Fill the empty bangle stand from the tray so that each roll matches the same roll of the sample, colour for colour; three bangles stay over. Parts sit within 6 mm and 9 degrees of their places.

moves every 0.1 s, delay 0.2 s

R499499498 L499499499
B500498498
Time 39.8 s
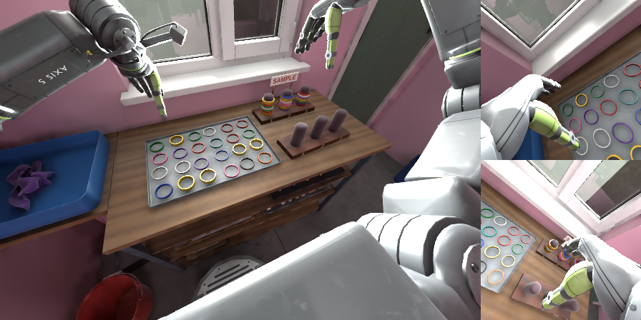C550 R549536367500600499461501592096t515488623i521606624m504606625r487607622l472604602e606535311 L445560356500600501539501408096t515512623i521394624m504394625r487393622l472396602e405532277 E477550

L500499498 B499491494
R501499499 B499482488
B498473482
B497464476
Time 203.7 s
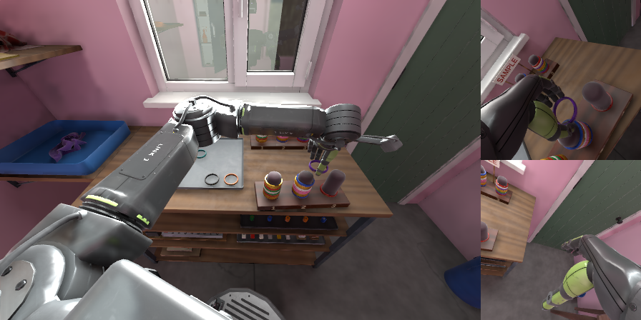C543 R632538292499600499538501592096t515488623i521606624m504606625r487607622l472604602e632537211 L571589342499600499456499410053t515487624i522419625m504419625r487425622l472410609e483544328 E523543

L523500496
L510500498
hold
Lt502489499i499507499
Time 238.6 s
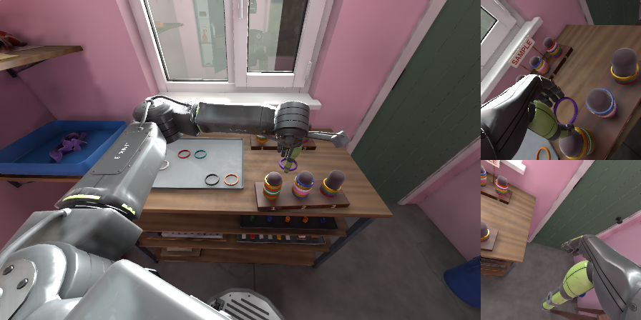C543 R632539292499600499538501592096t515488623i521606624m504606625r487607622l472604602e632537211 L544588345499600499458499409053t515487625i521419625m504419625r488425622l472423609e455546334 E523543

L553500491
L552501492500501499500
L548501493
L536501495501501499500
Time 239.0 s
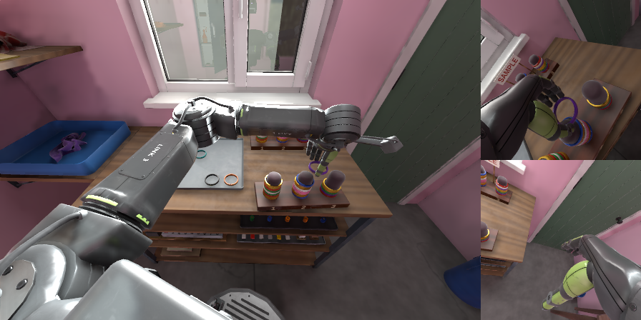C543 R632539292499600499538501592096t515488623i521606624m504606625r487607622l472604602e632537211 L571588341499600499456499410053t515487625i521419625m504419625r488425622l472423609e483545328 E523543

L523501497
L510500499
L502499500
hold
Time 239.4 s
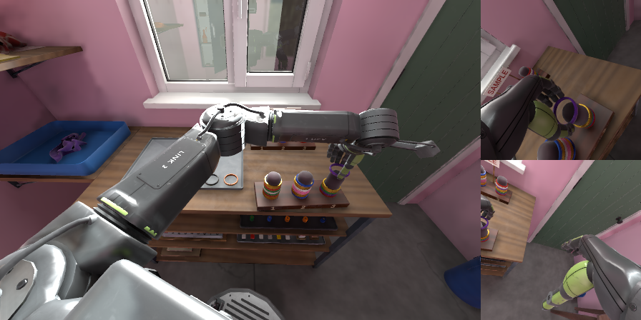C543 R632539292499600499538501592096t515488623i521606624m504606625r487607622l472604602e632537212 L582589339500600500456500410053t515487625i521419625m504419625r488425622l472423609e494545323 E523543

hold
hold
Lt499488498
L498499499
L497499499
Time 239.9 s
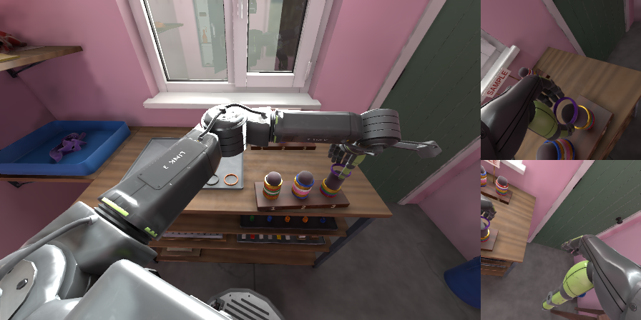C543 R632539292499600499538501592096t515488623i521606624m504606625r487607622l472604602e632537212 L582589340500600500456500410053t515487625i521419625m504419625r488425622l472423609e494545323 E523543

hold
hold
hold
L499503500
L499510499
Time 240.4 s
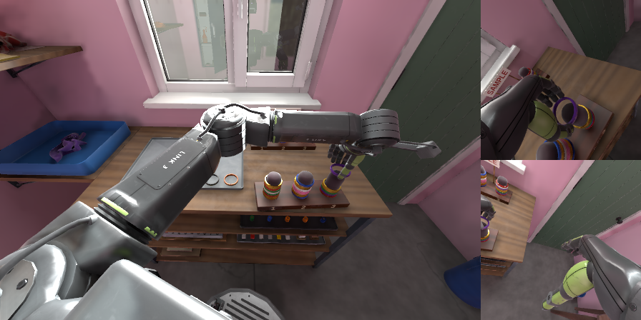C543 R632539292499600499538501592096t515488623i521606624m504606625r487607622l472604602e632537212 L582589339500600500456500410053t514487624i521419625m504419625r488425622l472423609e494545323 E523543

L499519499t502488499
L499526499
L499527499
L499524499
